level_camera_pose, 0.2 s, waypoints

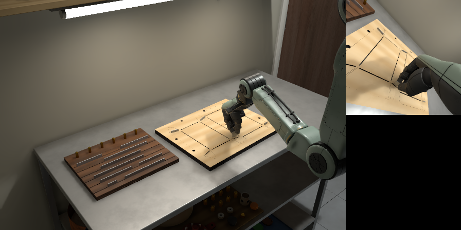R 239 739 1159, 22 97 3, -43 7 90, 0, tips 19 48 149, 31 64 150, 8 65 149, -14 51 67. Camera 798, 0 50 86, 100 1 0
R560685540522597503457507590000t500500500i500500500m500500500r500500500

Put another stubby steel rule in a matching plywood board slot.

R560686540525597497459513590000t501510496i498495498m500497499
